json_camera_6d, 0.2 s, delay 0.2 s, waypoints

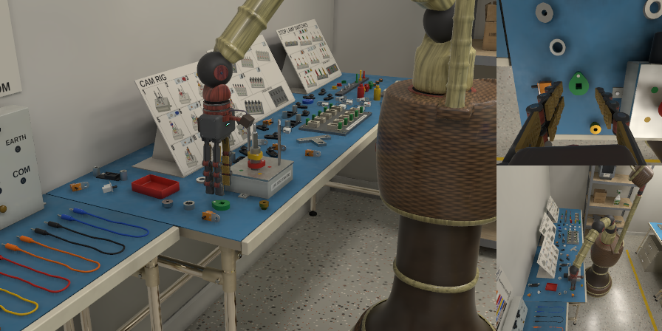R -67 40 1438, 3 93 36, 42 -34 84, 52. Base. Camera 615, -2 -93 -35
{"arm": {"position": [-0.067, 0.040, 1.438], "rotation": [-0.905, -0.124, 0.408, 0.425, -0.335, 0.841], "gripper": 0.052}, "base": [0.000, 0.000, 0.000]}

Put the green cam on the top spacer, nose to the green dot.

{"arm": {"position": [-0.066, 0.077, 1.451], "rotation": [-0.906, -0.128, 0.404, 0.423, -0.339, 0.840], "gripper": 0.052}, "base": [0.000, 0.001, 0.000]}
